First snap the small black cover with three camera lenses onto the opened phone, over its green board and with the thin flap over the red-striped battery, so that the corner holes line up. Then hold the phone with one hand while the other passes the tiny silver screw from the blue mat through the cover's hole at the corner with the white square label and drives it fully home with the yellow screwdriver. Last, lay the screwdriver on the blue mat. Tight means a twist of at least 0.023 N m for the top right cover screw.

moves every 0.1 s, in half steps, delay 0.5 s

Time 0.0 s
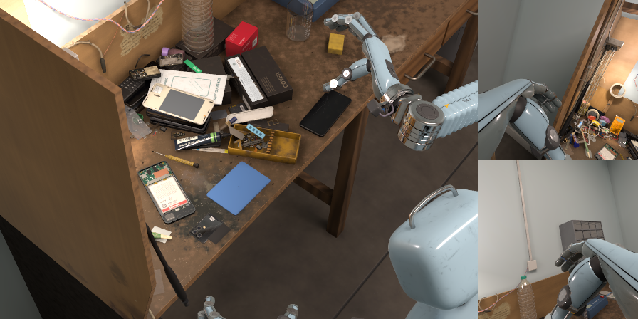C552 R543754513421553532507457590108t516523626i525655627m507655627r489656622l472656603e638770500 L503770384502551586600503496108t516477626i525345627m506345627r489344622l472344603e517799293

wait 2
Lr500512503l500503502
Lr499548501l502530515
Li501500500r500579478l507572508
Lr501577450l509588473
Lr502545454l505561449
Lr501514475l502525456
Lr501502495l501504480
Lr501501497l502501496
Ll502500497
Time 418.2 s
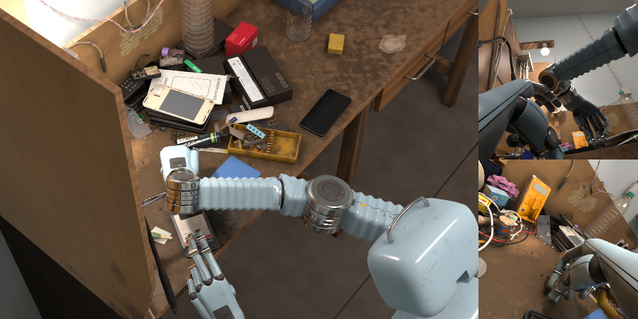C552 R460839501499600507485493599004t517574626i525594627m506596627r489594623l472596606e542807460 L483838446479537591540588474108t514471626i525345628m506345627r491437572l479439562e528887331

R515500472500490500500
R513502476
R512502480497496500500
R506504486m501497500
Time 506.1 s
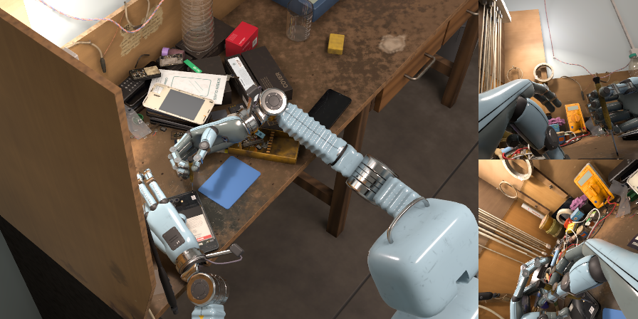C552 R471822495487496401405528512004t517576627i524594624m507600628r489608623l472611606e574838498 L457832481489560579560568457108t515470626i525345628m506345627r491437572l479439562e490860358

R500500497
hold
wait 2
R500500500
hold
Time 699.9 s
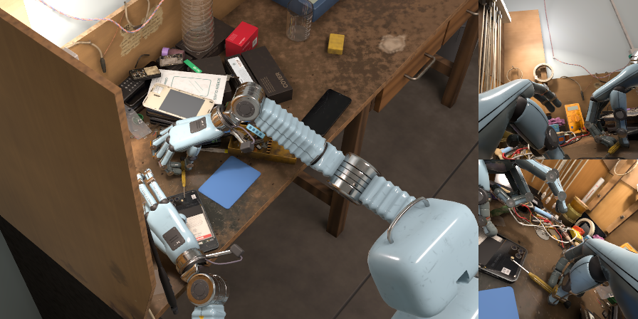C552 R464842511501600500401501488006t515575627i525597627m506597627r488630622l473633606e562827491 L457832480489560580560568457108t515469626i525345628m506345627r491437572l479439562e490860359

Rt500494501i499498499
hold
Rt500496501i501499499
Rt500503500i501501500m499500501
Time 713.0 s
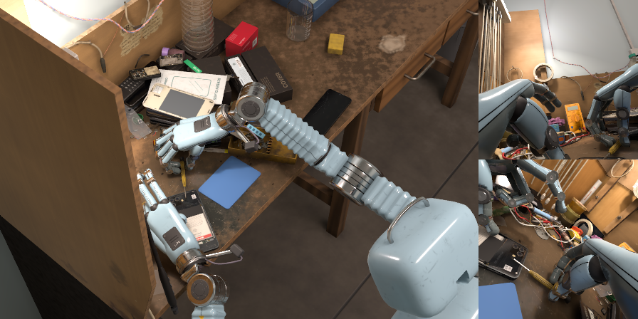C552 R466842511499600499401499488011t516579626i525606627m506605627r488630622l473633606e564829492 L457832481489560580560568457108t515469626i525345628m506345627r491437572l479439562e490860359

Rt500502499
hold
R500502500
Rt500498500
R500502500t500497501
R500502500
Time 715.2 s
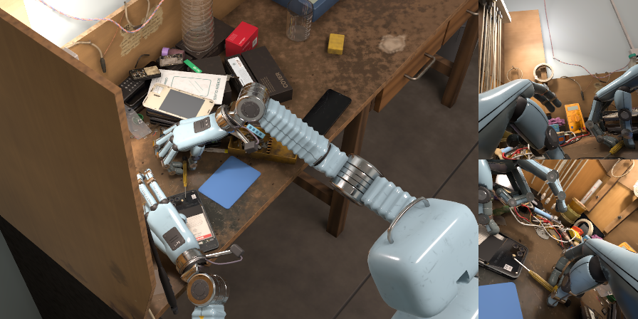C552 R466842511499600499401499488012t515571628i525599627m506599627r488630622l473633606e564830492 L457832480489560580560568457108t515469626i525345628m506345627r491437572l479439562e490860359

Rt501501500i500498500
Rt499496501i499497500m501497500
Ri499495500m501496500
Rt499495501i499495499m500496499
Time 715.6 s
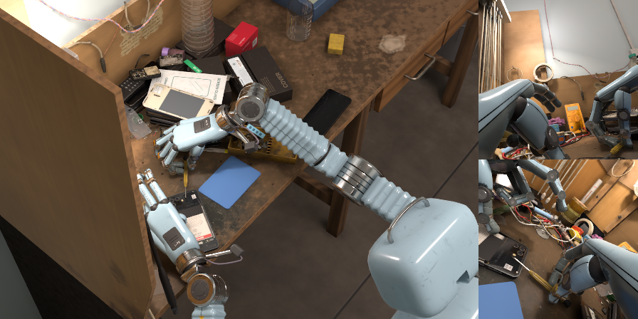C552 R466843511499600499401499488005t516577627i525598627m506598627r488630622l473633606e564830492 L457832481489560580560568457108t515469626i525345628m506345627r491437572l479439562e490860359

Rt499496501i499496499
Rt499498501i500498499m499500500
hold
Rt501508498i501505500m500503500
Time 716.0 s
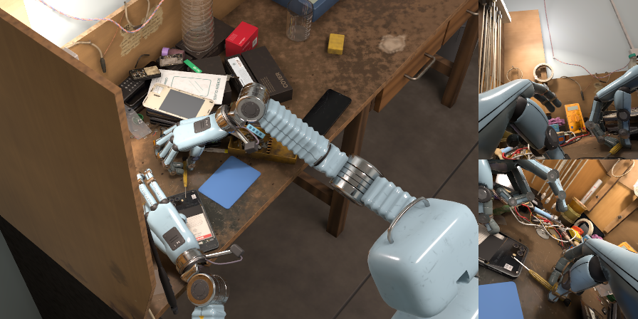C552 R466843511499600499401499488005t516576627i525598628m507597627r488630622l473633606e564830492 L457832481489560580560568457108t515469626i525345628m506345627r491437572l479439562e490860359

Rt502511497i501505501m500502500
Rt502512496i500503500
hold
Rt500501500i499497500
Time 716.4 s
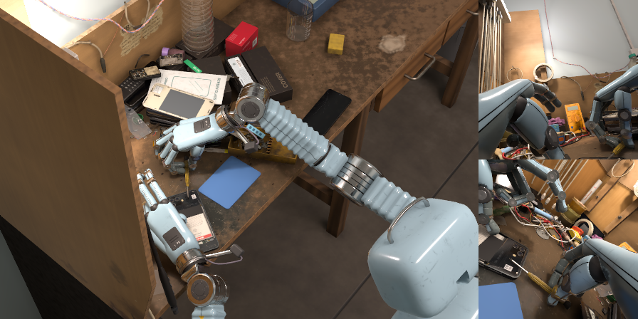C552 R466842511499600499401499488007t515571628i524594627m506595627r488630622l473633606e564830492 L457832480489560580560568457108t515469626i525345628m506345627r491437572l479439562e490860359

Rt500498501i500495500m500497500
Ri500493500m500495500
Rt500499500i500493499m500495499
Ri499495499
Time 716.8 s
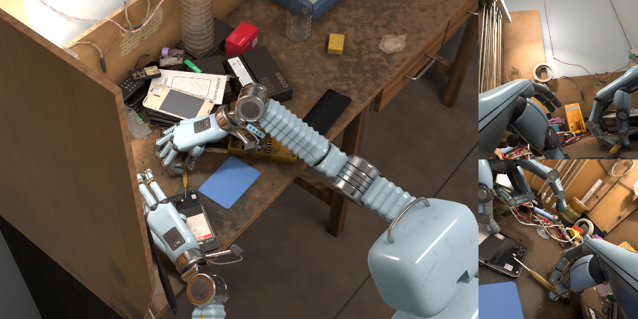C552 R466843511499600499401499488004t516579626i525599627m506599627r488630622l473633606e564830492 L457832481489560580560568457108t515469626i525345628m506345627r491437572l479439562e490860359

Rt499501500i498497499
hold
R500502500501498499500t500505499i499501498m500500498
Rt501511497i500502498
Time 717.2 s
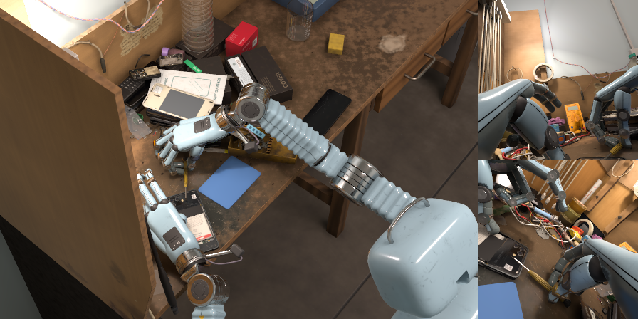C552 R466843511499600499401499488004t516576627i525596628m506596627r488630622l473633606e564830492 L457832481489560580560568457108t515469626i525345628m506345627r491437572l479439562e490860359

R500502500500500500500t502516495i501503498m499501498
R500502500t502516494i501500498m499499498
Rt502514495i501495498m499496498
Rt501507497i500492498m500492498
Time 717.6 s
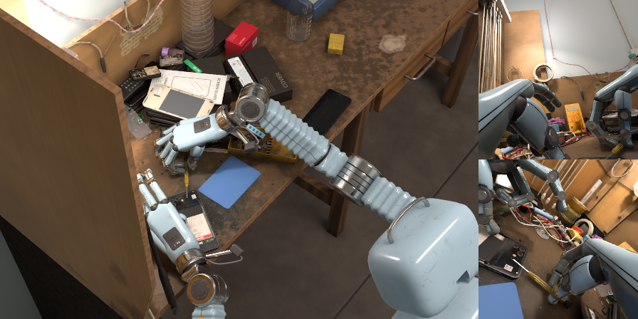C552 R466843511499600499401499488004t515574628i524595627m506595627r488630622l473633606e564830492 L457832480489560580560568457108t515469626i525345628m506345627r491437572l479439562e490860359

Rt499498501i499493499m501493499
Rm501493500
hold
Rt501505499i498497501m499498500
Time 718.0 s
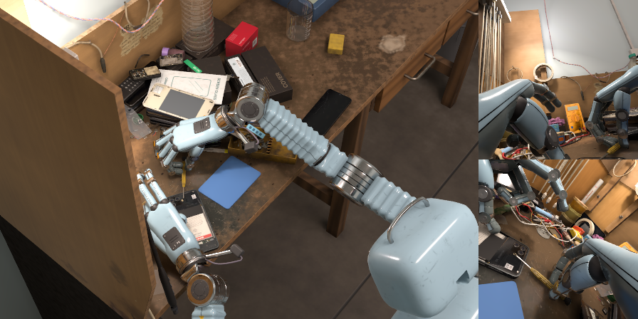C552 R466843511500600500401500487002t516581625i525600626m506599626r488630622l473633606e564830492 L457832481489560580560568457108t515469626i525345628m506345627r491437572l479439562e490860359

Rt501508498i498497501
Rt502510497i498495501m499497499
Rt502512496i498494500m499496498
Rt502510497i499493498m500494497
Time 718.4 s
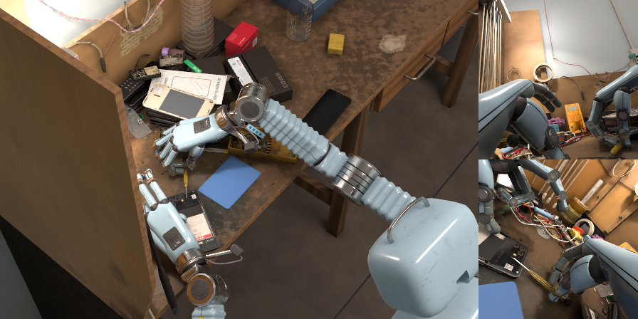C552 R466843511500600500401500487003t516577627i525596626m507596626r488630622l473633606e564830492 L457832481489560580560568457108t515469626i525345628m506345627r491437572l479439562e490860359

Rt501508498i500492497m500493497
hold
hold
R500500500
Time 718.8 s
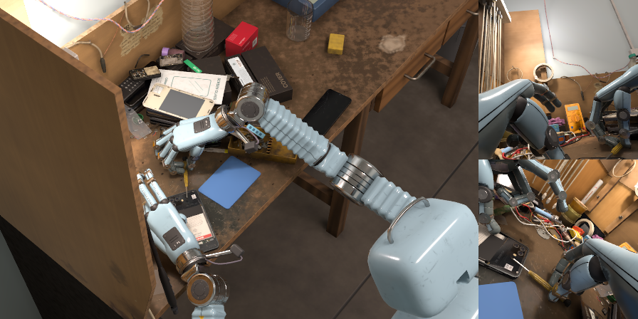C552 R466843511500600500401500487002t516578627i524596627m506596627r488630622l473633606e563829492 L457832481489560580560568457108t515469626i525345628m506345627r491437572l479439562e490860359

hold
R500498500
hold
R500496500
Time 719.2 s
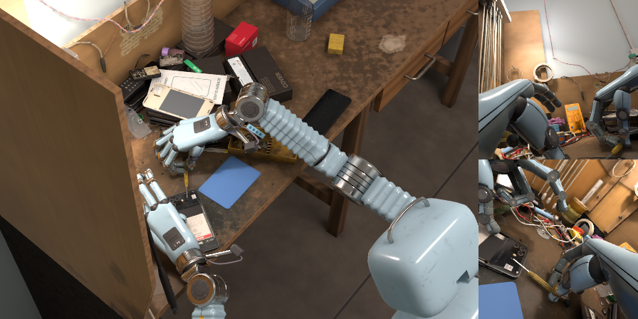C552 R466843511500600500401500487002t516577627i525595627m506595626r488630622l473633606e563829492 L457832480489560580560568457108t515469626i525345628m506345627r491437572l479439562e490860359

hold
R500496500
R500496500
R500496500
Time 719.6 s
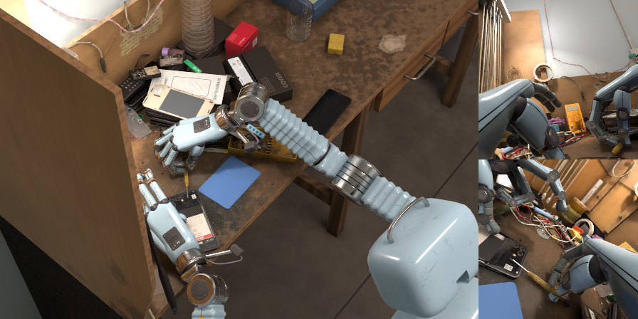C552 R466842511500600500401500487002t516577627i525595627m506595626r488630622l473633606e563829492 L457832481489560580560568457108t515469626i525345628m506345627r491437572l479439562e490860359

R501496499
R501496499
hold
R501498501
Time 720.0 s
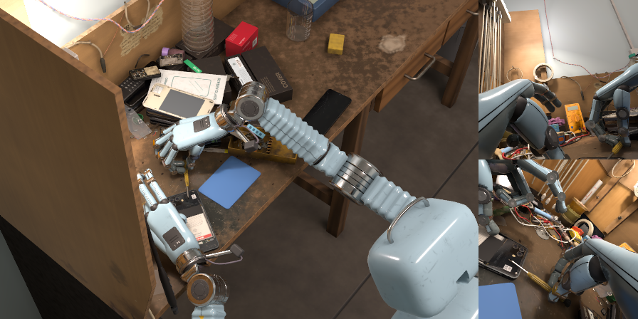C552 R466842511500600500401500487002t516577627i525594627m506595626r488630622l473633606e563829492 L457832481489560580560568457108t515469626i525345628m506345627r491437572l479439562e490860359

hold
R500498500
hold
hold
R500500497499500499500
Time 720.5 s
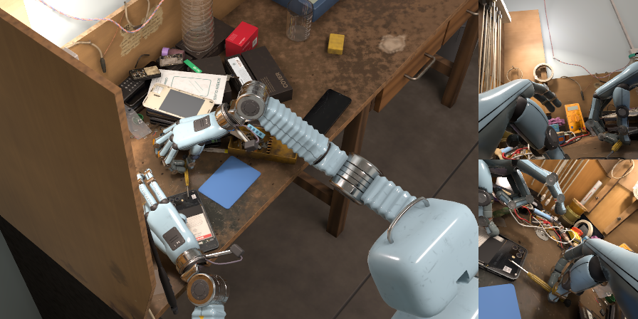C552 R466841511500600500401500487002t516577627i525594627m506595626r488630622l473633606e563828492 L457832481489560580560568457108t515469626i525345628m506345627r491437572l479439562e490860359

R500498494
R500498489497500500500
R502498487494500500500
R502498484494500500500
R502498484494500500500
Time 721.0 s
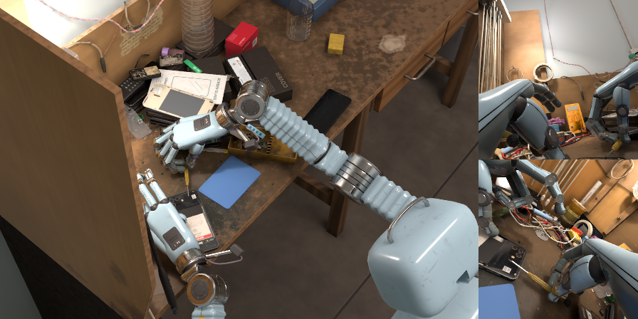C552 R466841511500600500401500487002t516577627i525594627m506595626r488630622l473633606e563828492 L457832481489560580560568457108t515469626i525345628m506345627r491437572l479439562e490860359

R502498484496500499500
R502500484496500499500
R502500487496500499500
R500500489494500500500
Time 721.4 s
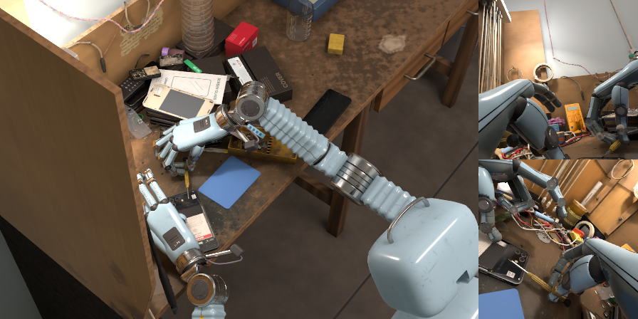C552 R466840509500600497401500487002t516577627i525594627m506595626r488630622l473633606e563829492 L457832481489560580560568457108t515469626i525345628m506345627r491437572l479439562e490860359

R502500487
R502502487497500500500
R500502489496500499500
R502502490496500499500
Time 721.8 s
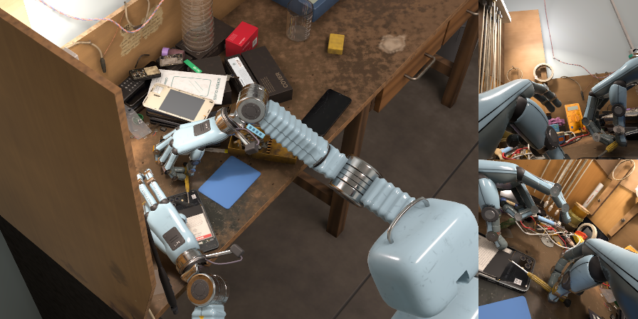C552 R467840505501600493401500487002t516577627i525594627m506595626r488630622l473633606e563830491 L457832481489560580560568457108t515469626i525345628m506345627r491437572l479439562e490860359

R502502490497500500500
R502502490497500500500
hold
R501500499
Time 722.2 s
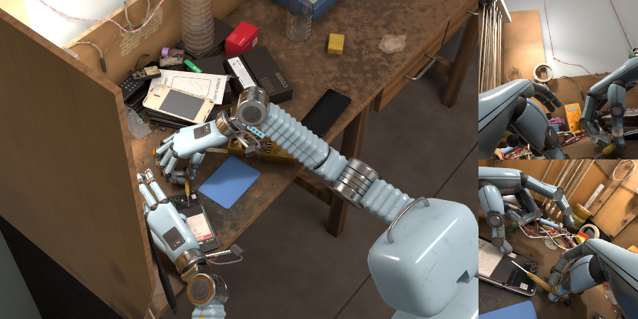C552 R467841502501600490401500487002t516577627i525594627m506595626r488630622l473633606e563832491 L457832481489560580560568457108t515469626i525345628m506345627r491437572l479439562e490860359

R500502500
R500502500
R500502500
hold
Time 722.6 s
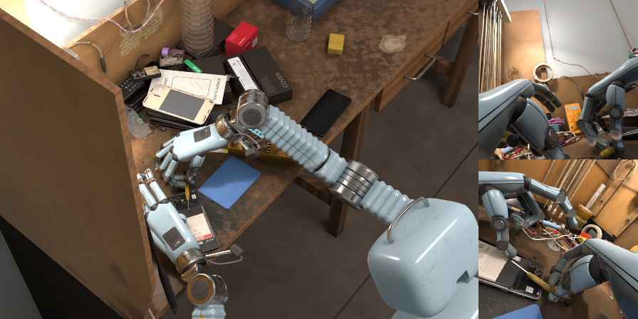C552 R467841500501599488401500488002t516577627i525594627m506595626r488630622l473633606e563833491 L457832481489560580560568457108t515469626i525345628m506345627r491437572l479439562e490860359

R500502500
hold
R501502499
hold
hold
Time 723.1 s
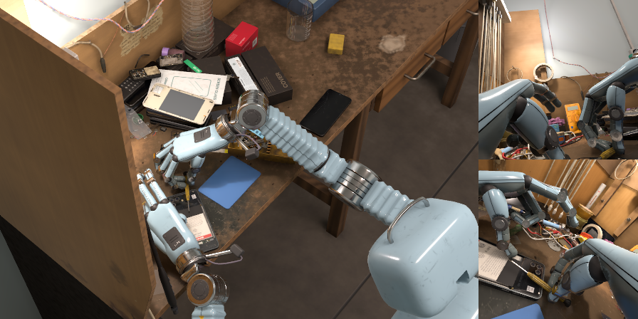C552 R467842500501599488401500488002t516577627i525594627m506595626r488630622l473633606e563833491 L457832481489560580560568457108t515469626i525345628m506345627r491437572l479439562e490860359

hold
hold
Rt500499500i500505500m500505500
Rt499496501i500507500m500506500
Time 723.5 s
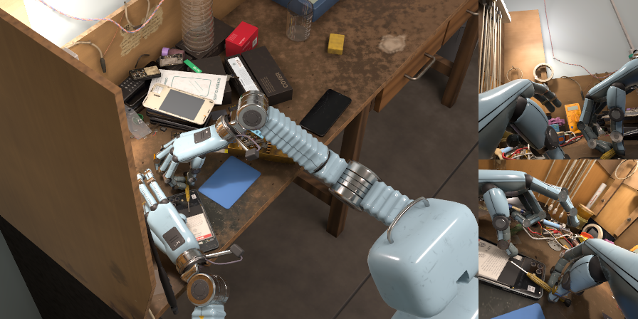C552 R467842500501599488401500487002t516577627i525594627m506595626r488630622l473633606e563834491 L457832481489560580560568457108t515469626i525345628m506345627r491437572l479439562e490860359

Rt499497501m500506500
Ri500503500
Rt501504499i500499500m500500501
Rt501505498
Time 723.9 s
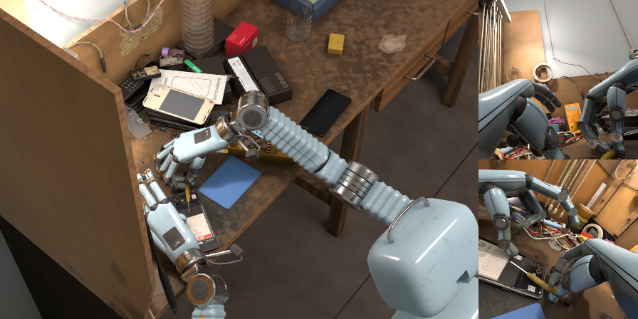C552 R467842500501599488401500487002t516577627i525594627m506595626r488630622l473633606e564834491 L457832481489560580560568457108t515469626i525345628m506345627r491437572l479439562e490860359

hold
Rt500501500m501499501
Rt500497501
Rt500498501
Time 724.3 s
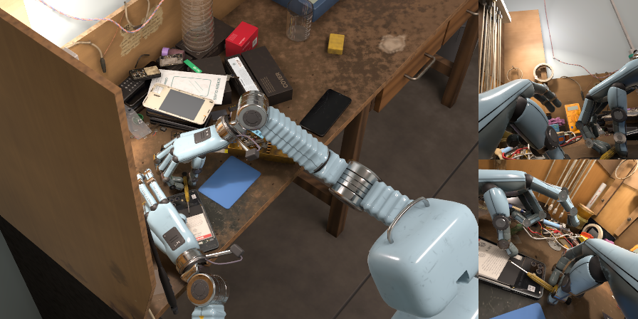C552 R467842500501599488401500488011t515574628i525601627m506601626r488630622l473633606e564834491 L457832481489560580560568457108t515469626i525345628m506345627r491437572l479439562e490860359

Rt500496501m500499500
Rt500498501
Rt500501500
Rt500504499i500501501m500501500
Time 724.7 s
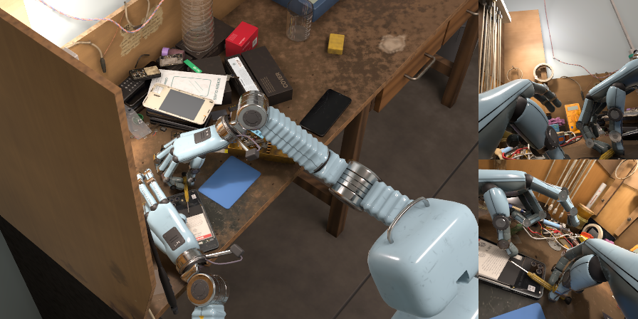C552 R467842500501599488401500487006t516578627i525600627m506601627r488630622l473633606e564834491 L457832481489560580560568457108t515469626i525345628m506345627r491437572l479439562e490860359

Rt501505499
hold
Rt500503499
Rt499498501
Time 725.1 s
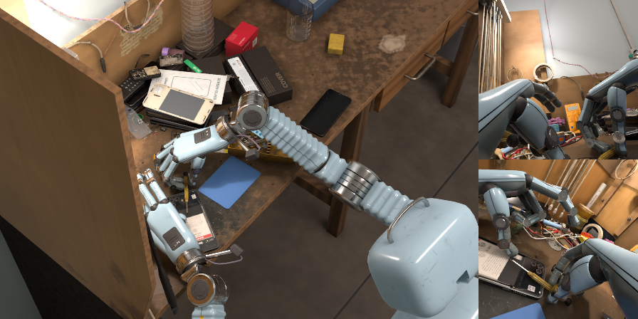C552 R467842500501599488401500487009t516574628i525600627m507600627r488630622l473633606e564834491 L457832481489560580560568457108t515469626i525345628m506345627r491437572l479439562e490860359

Rt498494501i500499499m500499499
R500500500503500500500i500498499
R499500499506500500500t500500499i500499500
R499500499507500502500t501504499
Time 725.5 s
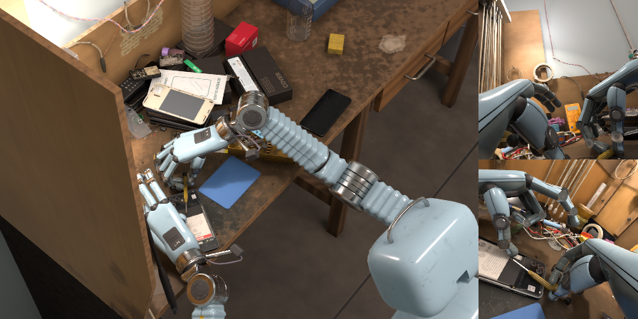C552 R467842500501599488401500487006t516579627i525601628m507601628r488630622l473633606e564834491 L457832481489560580560568457108t515469626i525345628m506345627r491437572l479439562e490860359

R499500499507500502500t501504499i500501500
R497500500507500502500t501501501m500500501
R499502499t500499501
R500502500503500500500t500498501
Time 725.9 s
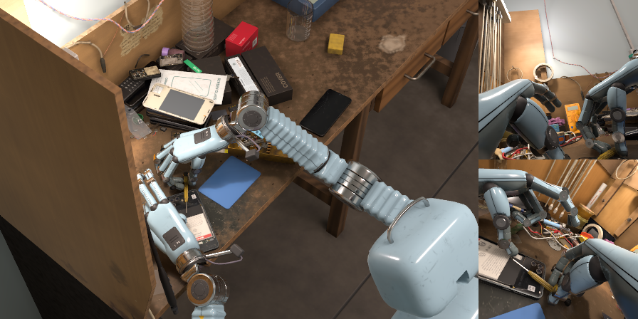C552 R467842500501599489401500487010t515573628i525599627m507600627r488630622l473633606e564834491 L457832481489560580560568457108t515469626i525345628m506345627r491437572l479439562e490860359

R500502500t500499500
Rt501503499
R500502500t501504499
Rt500501500
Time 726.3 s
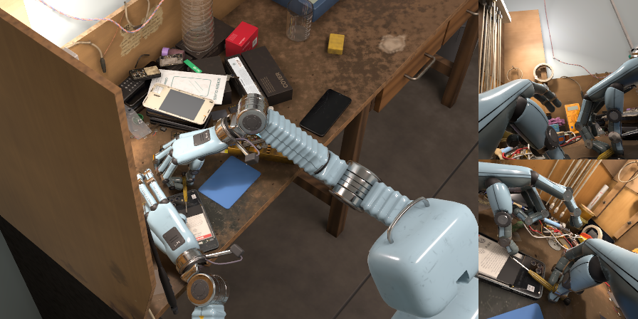C552 R466842500500600495401500487007t516577627i525600627m507600627r488630622l473633606e564834491 L457832481489560580560568457108t515469626i525345628m506345627r491437572l479439562e490860359

Rt499496501
Rt498494501i499499501m499500499
hold
hold
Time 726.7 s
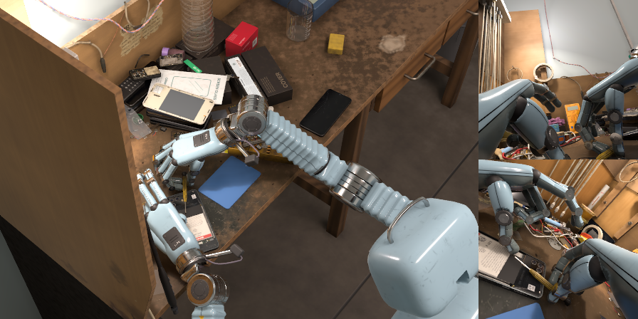C552 R466842500501600496401500488007t516577627i525600627m507600628r488630622l473633606e564835491 L457832481489560580560568457108t515469626i525345628m506345627r491437572l479439562e490860359

hold
Rt501503499i501497499m500494499
Rt501504499
hold
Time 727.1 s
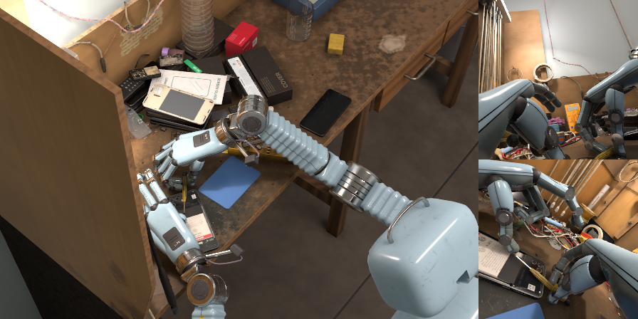C552 R466843500500600495401500488010t515573628i525600628m506600627r488630622l473633606e564835491 L457832481489560580560568457108t515469626i525345628m506345627r491437572l479439562e490860359

Rt501500500
Rt500498501i499499500m501498499
Rt501498501m501497499
Rm501497499
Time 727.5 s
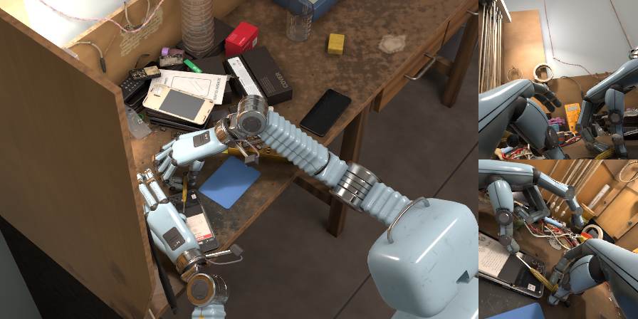C552 R466843500501600495401500488008t515573627i525598628m506598626r488630622l473633606e564835491 L457832481489560580560568457108t515469626i525345628m506345627r491437572l479439562e490860359

Rt500499500
hold
Rt498500500m499500500
Rm499502501
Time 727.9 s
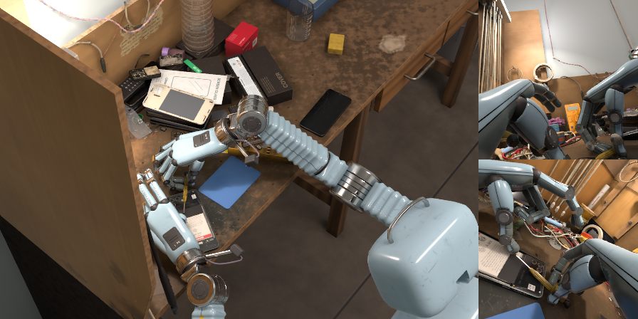C552 R466843500501600495401500488007t515573628i525597627m506595626r488630622l473633606e564835491 L457832481489560580560568457108t515469626i525345628m506345627r491437572l479439562e490860359

Rt498500500m499503501
Rt498500500m499504501
Rt499500500m500501500
Rt503516495i500498499m500497498
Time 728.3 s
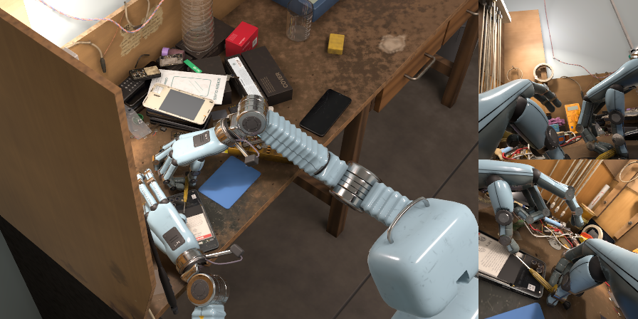C552 R466843500501600495401500488007t515571628i524597627m507593625r488630622l473633606e564835491 L457832481489560580560568457108t515469626i525345628m506345627r491437572l479439562e490860359

Rt504516495
Rt505516495m500496498
Rt505511497i500495498m500492497
Rt503503500i499492497m500491496
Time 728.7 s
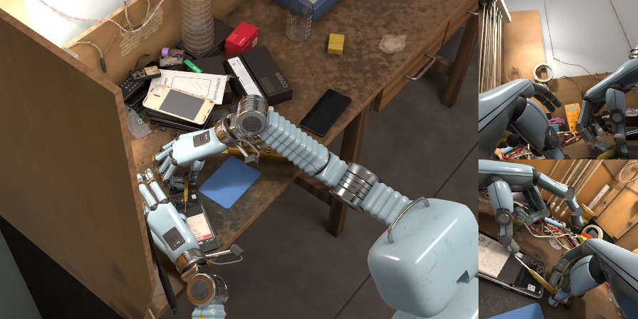C552 R466842500501600495401500488009t513571628i524597627m506597626r488630622l473633606e564835491 L457832481489560580560568457108t515469626i525345628m506345627r491437572l479439562e490860359

Ri499491497
Rt501504499i498491497m499491496
Rt499507498i498492497m499492496
Rt498508498m499492497
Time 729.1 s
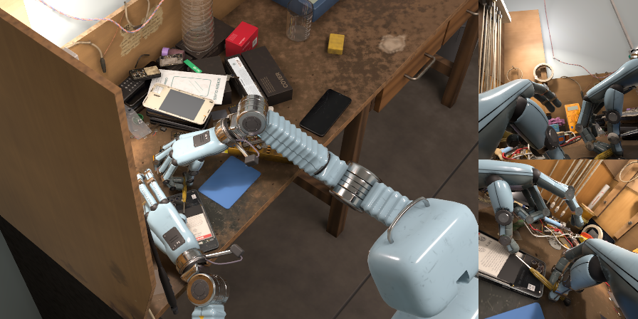C552 R466843500501600495401500488003t516579626i525599627m506597626r488630622l473633606e564835491 L457832481489560580560568457108t515469626i525345628m506345627r491437572l479439562e490860359

hold
hold
Rt502509498i501503502m501501501
Ri501505503m501502502
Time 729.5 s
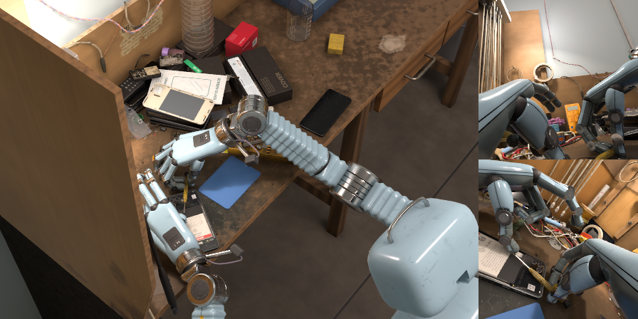C552 R466843500501600495401500487003t517574628i525595626m506593624r488630622l473633606e564835491 L457832481489560580560568457108t515469626i525345628m506345627r491437572l479439562e490860359

R500498500i501506503
R500498500t502506498
R500496500t501504499i499498499m500495498
Ri498494497m499491496
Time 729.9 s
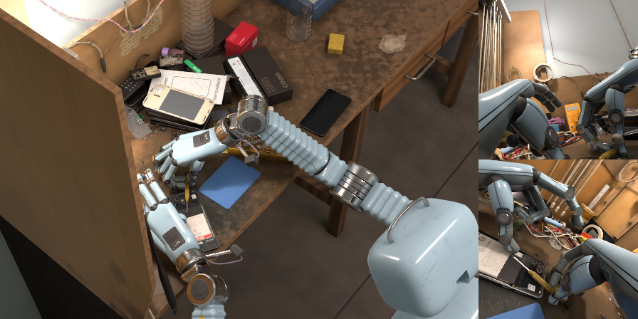C552 R466843500501600495401500488003t514573628i524593625m505592624r488630622l473633606e564835491 L457832481489560580560568457108t515469626i525345628m506345627r491437572l479439562e490860359

R500496500
R500496500
R500494500t499505498i501496499m500497498
R500494503i501496499m500497497
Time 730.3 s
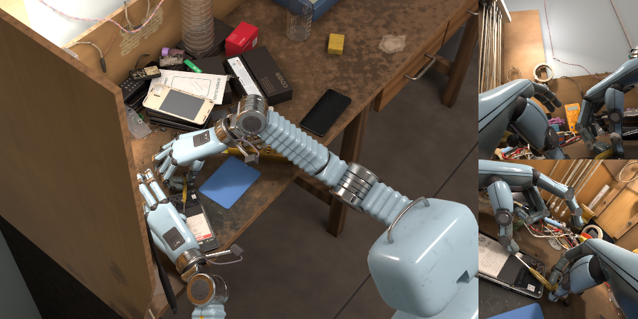C552 R466842500501600495401500487005t516577627i525599628m507596627r488630622l473633606e564835491 L457832481489560580560568457108t515469626i525345628m506345627r491437572l479439562e490860359

R500492503t498506498i500495499m500496497
R500492503m500495497
R500494506t499505499m499493497
R500494506t500505499m499493498
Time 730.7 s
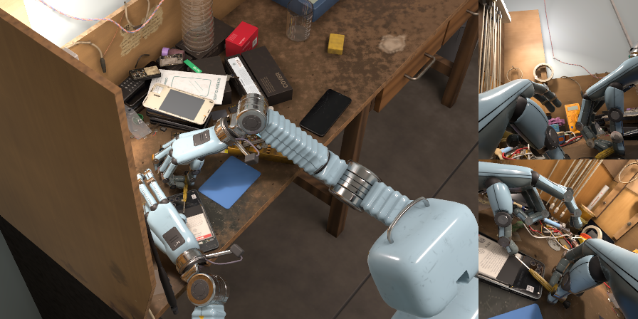C552 R466842500501600495401500487004t516575628i524596626m506593625r488630622l473633606e564834491 L457832481489560580560568457108t515469626i525345628m506345627r491437572l479439562e490860359

hold
R500496500
hold
hold
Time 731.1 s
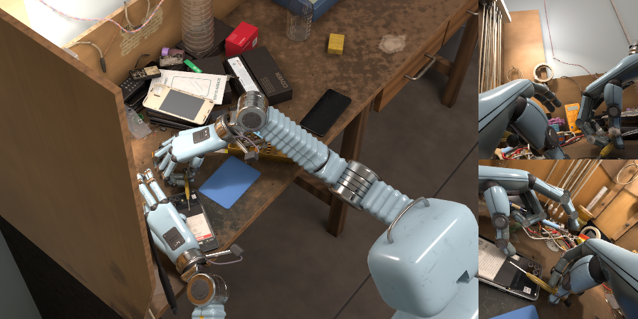C552 R466840501500600496401500487003t514574627i524593626m507594624r488630622l473633606e563833491 L457832481489560580560568457108t515469626i525345628m506345627r491437572l479439562e490860359

hold
Rt505516496i500504501m501500501
Rt506516496i500506501
Rt506516496i500506501
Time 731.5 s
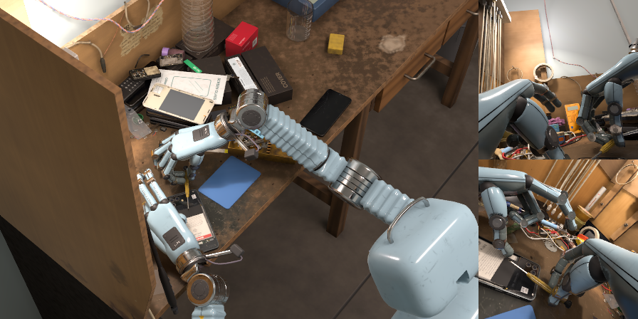C552 R466839501500600495401500488003t514573628i524593626m505592624r488630622l473633606e563832491 L457832481489560580560568457108t515469626i525345628m506345627r491437572l479439562e490860359

Rt504515495i500500499m500496499
Rt501515494i499493498m499492496
Rt497508497i499491497m499491496
hold
Rt497500500m500495497
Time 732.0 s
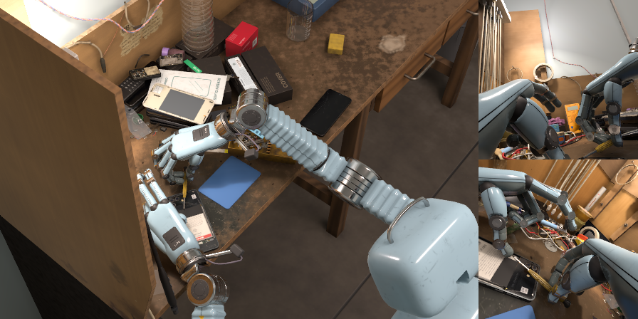C552 R466839501501600495401500488003t517578627i525598627m506595626r488630622l473633606e563832491 L457832481489560580560568457108t515469626i525345628m506345627r491437572l479439562e490860359

Rt497498500m499492496
Rt497498501m499491496
Rt497499501i500496499m499491496
Ri500496498m500491495
